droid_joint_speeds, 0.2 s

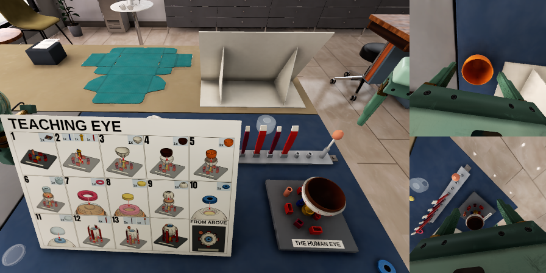R joints 113 69 -86 111 -127 129 -149, 454 -352 222, 0 -1 -100, -57 -82 0, 85. L joints 117 75 -122 103 116 -88 46, 452 438 51, -1 1 -100, -12 -99 -1, 93. Torso joints 253. Base. Camera 181 2 486, 67 2 -74, 3 -100 0

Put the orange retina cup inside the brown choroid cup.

[0.00, 0.00, 0.00, 0.00, 0.00, 0.00, 0.00, 0.23, -0.03, -0.02, 0.00, -0.01, -0.02, 0.03, -0.01, 0.15, 0.000, 0.000, 0.000, 0.00]
